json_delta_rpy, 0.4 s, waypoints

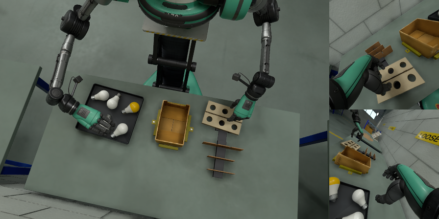R 491 -204 1038, 11 38 -92, 27 88 39, 64, tips 15 7 125, 21 86 126, 4 87 125, -12 87 122, -28 89 109. L 315 320 950, -3 -20 -98, -99 13 0, 30, tips 15 -16 124, 15 -78 125, 6 -44 74, -10 -40 66, -22 -39 60. Base. Camera 651 85 1941, -28 -6 -96, -20 98 -1

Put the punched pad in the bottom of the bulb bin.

{"right": {"position": {"x": 0.5, "y": 0.4, "z": -8.0}, "rotation": {"roll": -1.2, "pitch": -0.1, "yaw": 1.7}, "grip": 0.67, "thumb": {"thumb_x": 0.1, "thumb_y": -0.7, "thumb_z": -0.1}, "index": {"index_x": 0.0, "index_y": -0.2, "index_z": -0.1}, "middle": {"middle_x": 0.0, "middle_y": -0.2, "middle_z": 0.0}, "ring": {"ring_x": -0.1, "ring_y": 0.0, "ring_z": 0.0}, "little": {"little_x": 0.1, "little_y": 0.7, "little_z": -0.3}}, "left": {"position": {"x": -0.5, "y": -0.2, "z": 0.2}, "thumb": {"thumb_x": -0.4, "thumb_y": 0.3, "thumb_z": 0.1}, "index": {"index_x": -0.3, "index_y": -0.3, "index_z": 0.1}, "middle": {"middle_x": 0.0, "middle_y": -0.2, "middle_z": 0.0}, "ring": {"ring_x": 0.0, "ring_y": 0.1, "ring_z": -0.6}, "little": {"little_x": 0.6, "little_y": -0.5, "little_z": -0.4}}, "base": {"forward": 0.2, "left": 0.0, "turn_left": 0.0}}
